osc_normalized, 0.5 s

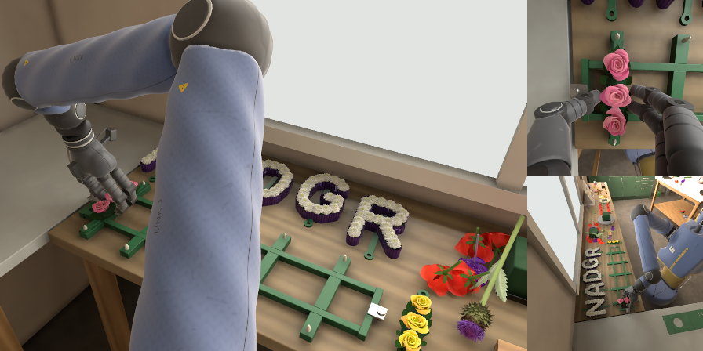R 782 174 42, 20 -8 -98, -32 -95 2, 45, tips 0 -34 176, 15 34 178, -15 32 177. Base. Camera 59 -315 683, 80 14 -58, 19 -98 2

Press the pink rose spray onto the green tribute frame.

[-0.007, -0.002, -0.014, -0.005, 0.004, 0.002, 0.35, 0.000, -0.224, 0.079, 0.000, 0.192, 0.053, 0.000, 0.179, 0.050, 0.000, 0.000, 0.000]
